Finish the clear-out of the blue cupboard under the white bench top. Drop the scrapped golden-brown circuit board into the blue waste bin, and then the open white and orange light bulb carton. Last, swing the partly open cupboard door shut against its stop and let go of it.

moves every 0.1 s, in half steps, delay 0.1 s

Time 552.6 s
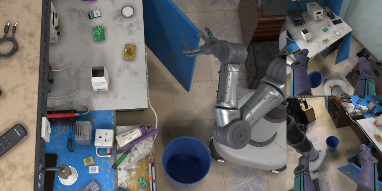C569 R592841476469562428405483526083t500450596i508549597m492549597e646778503 L538796410451565558566484573083t500550596i508451597m492451597e560796337

hold
R500502500 L500502500
R500508500e500508500 L500508500e500508500
R500516500e500518500 L500516500e500518500
R500524500e502526499 L500524500e500526500
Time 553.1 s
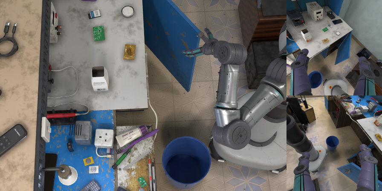C569 R592843476469562428405483526083t500450596i508549597m492549597e646778503 L538797410451565558566484573083t500550596i508451597m492451597e560797337

R500532500e500534500 L502532499e500534500
R502540499e500540500 L502540499e500540500
R500548500e498546501 L500548500e502546499
R500552500e496548501 L500552500e501548498
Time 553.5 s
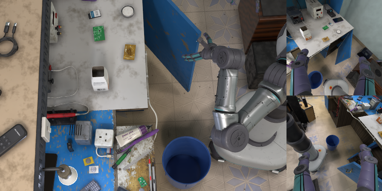C569 R592851476469562428405483526083t500450596i508549597m492549597e646786503 L539806410451565558566484573083t500550596i508451597m492451597e560804337

R500544500e498544501 L500544500e502544499
R500538500e500540500 L500538500e500540500
R500538500e500538500 L500538500e500538500
R500536500e500536500 L500536500e500538500
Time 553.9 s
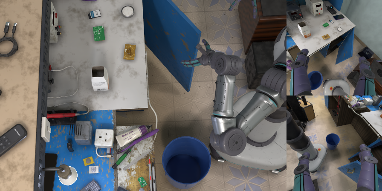C569 R592861476469562428405483526083t500450596i508549597m492549597e646796503 L538816410452565558566484573083t500550596i508451597m492451597e560814337

R500534500e500536500 L502536499e500536500
R502538499e500538500 L502538499e502538499
R502540499e500538500 L500538500e500538500
R500538500e500538500 L500536500e500538500
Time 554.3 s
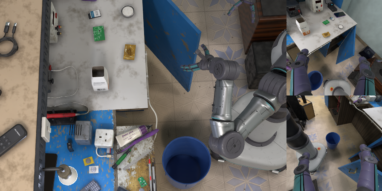C569 R592869476469562428405483526083t500450596i508549597m492549597e646804503 L539824410451565558566484573083t500550596i508451597m492451597e560822337

R500536500e500538500 L500536500e500536500
R500536500e502538499 L500536500e500538500
R500540500e500540500 L500540500e500542500
R500536500e500536500 L500536500e500538500
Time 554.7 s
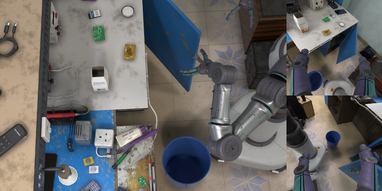C569 R592878476469562428405483526083t500450596i508549597m492549597e646813503 L538833410452565558566484573083t500550596i508451597m492451597e560831337

R500534500e500534500 L502534499e500534500
R500534500e500536500 L502536499e500536500
R500534500e502536499 L500536500e500536500
R500538500e502538499 L500538500e500538500
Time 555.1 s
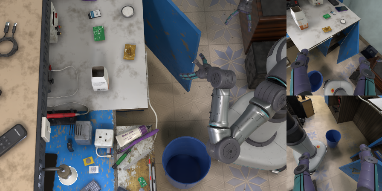C569 R592886476469562428405483526083t500450596i508549597m492549597e646821503 L539841410451565558566484573083t500550596i508451597m492451597e560839337

R502540499e500540500 L500540500e500540500
R502540499e500540500 L500538500e500540500
R500540500e500540500 L500540500e500540500
R500538500e500540500 L500538500e500540500
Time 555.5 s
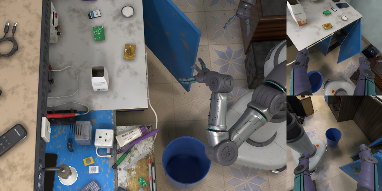C569 R592896476469562428405483526083t500450596i508549597m492549597e646832503 L538851411451565558566484573083t500550596i508451597m492451597e560850337

R500540500e500540500 L500540500e500540500
R500540500e500540500 L500540500e500540500
R500538500e500538500 L502538499e500540500
R500536500e500536500 L502536499e500538500
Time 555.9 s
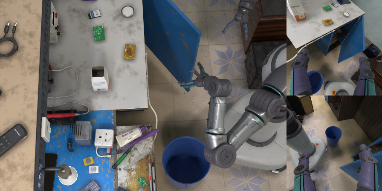C569 R592904476469562428405483526083t500450596i508549597m492549597e646839503 L538859411451565558566484573083t500550596i508451597m492451597e560857337

R500534500e502534499 L500532500e500534500
R500526500e504530499 L500526500e499530502
R500516500e504522499 L500518500e497522503
R500508500 L500508500
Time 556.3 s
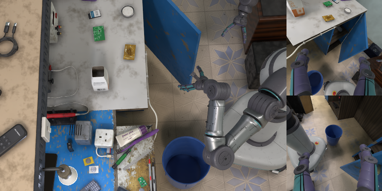C569 R592910477469562428405483526083t500450596i508549597m492549597e646846503 L539865410452565558566484573083t500550596i508451597m492451597e560865337

hold
hold
hold
L498502501
L489504511494502500500t500496500i500504500m500504500
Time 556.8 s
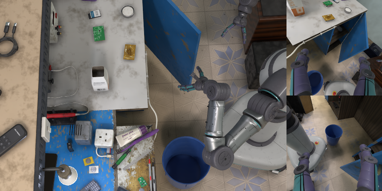C569 R592911477469562428405483526083t500450596i508549597m492549597e647848503 L538866411451565558566484573083t500550596i508451597m492451597e559866337

L474506526485504500500t500495500i500505500m500505500
L456510545477506500500t500495500i500505500m500505500
L440514560471508500500t500496500i500504500m500504500
L429520565469510502500t500496500i500504500m500504500
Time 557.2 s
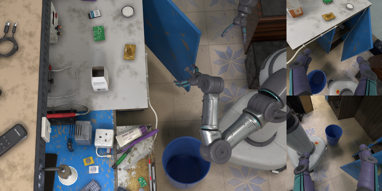C569 R592911477469562428405483526083t500450596i508549597m492549597e646848503 L531868418454573551569493572077t500545596i508456597m492456597e554853346

L423524567474514503500t500495501i500504501m500504501
L420526565481518505500t500481502i500515502m500515502
L417526562488520509500t500500499i500501500m500501500
L416528556497522511500t500493500i500506500m500506500e477508568
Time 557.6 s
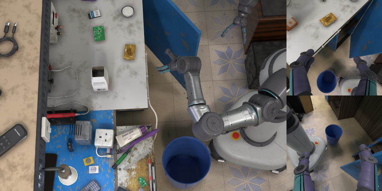C569 R592911477469562428405483526083t500450596i508549597m492549597e646848503 L513873432457580542577508563058t500534598i508465598m492465598e548843363

L417530552503526512500t500509498i500494498m500494498
L423530544511528511500t500506499i500495499m500495499
L431528535520528511500
L444528523524526512500
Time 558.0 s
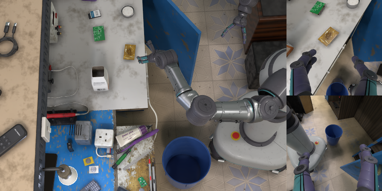C569 R592911477469562428405483526083t500450596i508549597m492549597e647848503 L498879442460576551586513549065t500539597i508462597m492462597e544848373

L456524514526524514500
L467520507526522512500
L476520502525520510500
L484516500521516509500
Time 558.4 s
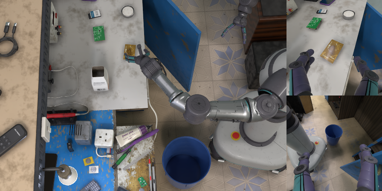C569 R592911477469562428405483526083t500450596i508549597m492549597e647848503 L487885446465561571593512535070t500541596i508460597m492460597e542858377

L491510498515510508500
L498504499507504504500
L500500500
hold
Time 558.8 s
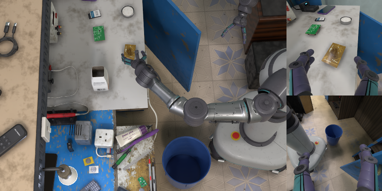C569 R592911477469562428405483526083t500450596i508549597m492549597e647848503 L485887446468550580595513529070t500541596i508460597m492460597e542864376

hold
L497508511
L492520525498496499500
L490528532496494499500
L487530530496494499500
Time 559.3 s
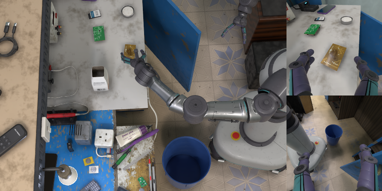C569 R592911477469562428405483526083t500450596i508549597m492549597e647848503 L484889449468551580594513530070t500541596i508460597m492460597e541865380

L490526523
L495524514
L498522509
L498522507
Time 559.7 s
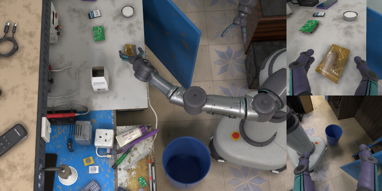C569 R592911477469562428405483526083t500450596i508549597m492549597e647848503 L482895454466553578594513532070t500541596i508460597m492460597e542868389

L499514502
L500504500
hold
Lt500498500i500501500m500501500
Lt500494500i500504500m500504500
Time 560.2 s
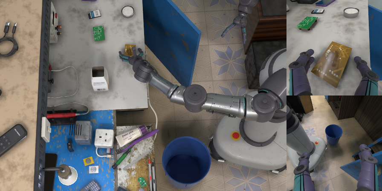C569 R592911477469562428405483526083t500450596i508549597m492549597e647848503 L482898455466552578594513532069t500541596i508461597m492461597e543870392

hold
Lt500495500i500504500m500504500
Li500504500m500504500
Lt500497500i500504500m500504500
Li500504500m500504500
Lt500496500i500504500m500504500
Lt500496500i500504500m500504500
Lt500496500i500504500m500504500
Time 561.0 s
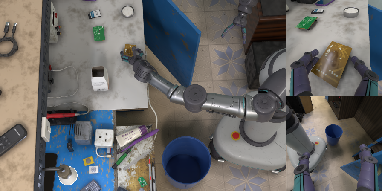C569 R592911477469562428405483526083t500450596i508549597m492549597e647848503 L482898455466553578594513532055t500535596i508468597m492468597e543870392

Lt500496500i500504500m500504500
Lt500496500i500505500m500505500
Lt500496500i500505500m500505500
Lt500496500i500505500m500505500
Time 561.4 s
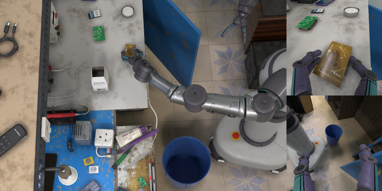C569 R592911477469562428405483526083t500450596i508549597m492549597e647848503 L481898455466553578594513532047t500531596i508473597m492472597e543870392

Lt500501501i500505500m500499500
Li500505500m500498500
Lt500503500i500505500
Li500505500
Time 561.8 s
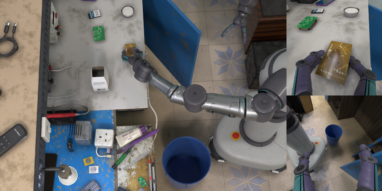C569 R592911477469562428405483526083t500450596i508549597m492549597e647848503 L481898455466553578594513532044t500531597i508479597m492473597e543870392

Li500506500
Li500506500
Li500506500
Li500506500
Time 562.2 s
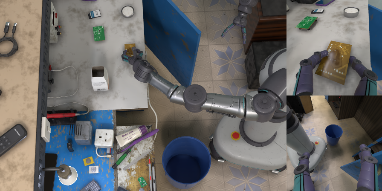C569 R592911477469562428405483526083t500450596i508549597m492549597e647848503 L481898455466553578594513532042t500532596i508485597m492473597e543870392

Li500506500
Li500506500
Li500506500
Li500506500
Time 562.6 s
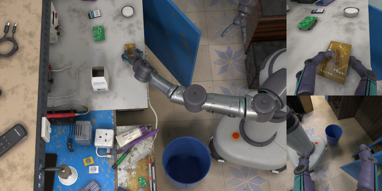C569 R592911477469562428405483526083t500450596i508549597m492549597e647848503 L481898455466553578594513532039t500532596i508492597m492473597e543870392

Li500506500
Lt500493500i500504498m500504500
Lt500487499i500507496m500509499
Lt500482497i500509494m500513497
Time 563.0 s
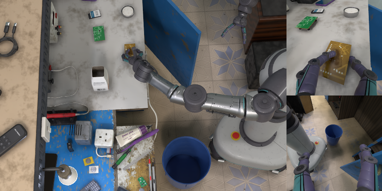C569 R592911477469562428405483526083t500450596i508549597m492549597e647848503 L481898455466553578594513532033t500530596i508498596m492474597e543870392

Lt500491499i500504498m500508499
Lt500491498i500506498m500510498
Lt500491498i500505499m500512498
Lt500490498
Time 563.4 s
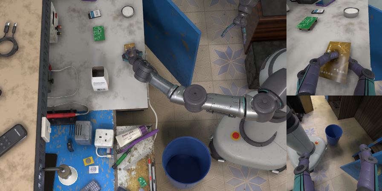C569 R592911477469562428405483526083t500450596i508549597m492549597e647848503 L481898455466552578594513532024t500524595i508501594m492476597e543870392

Lt500489498i500506498m500513497
L500498500t500488498m500513497
L501484498t500487497i500507498m500514497
L505468495m500515496
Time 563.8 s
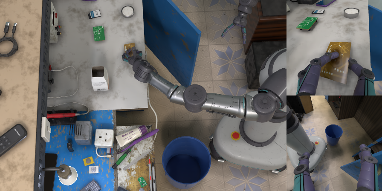C569 R592911477469562428405483526083t500450596i508549597m492549597e647848503 L481897455466552578594513532021t500522595i508502594m492477597e543870392

L506456490t500490497i500507497m500515496
L504448491t500490497i500509496m500509498
L504450491t500495499i500506498m500501501
L504458493t500494499m500500501
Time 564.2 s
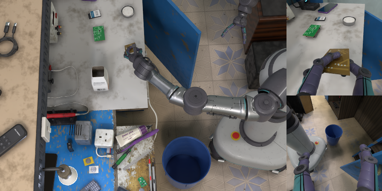C569 R592911477469562428405483526083t500450596i508549597m492549597e647848503 L482888453466553578594513532006t500515594i508505595m492491594e542865387

L503474495m500501501
Lm500502500
hold
Lt500493498m500503499
L504498499498498499500
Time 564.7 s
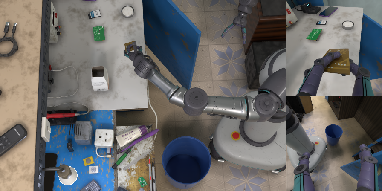C569 R592911477469562428405483526083t500450596i508549597m492549597e647848503 L483883452466553578594513532007t500515595i508505596m492490595e542862385

L520492497491498498500
L539484491485498500500
L568482482479496498500
L591486475470496496500
